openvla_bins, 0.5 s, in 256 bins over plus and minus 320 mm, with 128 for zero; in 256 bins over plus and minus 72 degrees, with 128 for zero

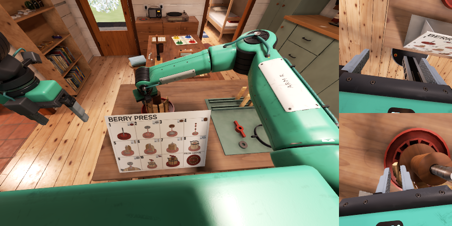R -133 -67 648, -16 33 93, 89 -36 28, 22. L -319 18 341, 0 62 79, 100 -7 5, 110. Base. Camera 616, 0 -61 -79

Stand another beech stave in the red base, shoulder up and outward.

138 114 100 128 123 121 73 128 128 128 128 128 128 255 128 128 128
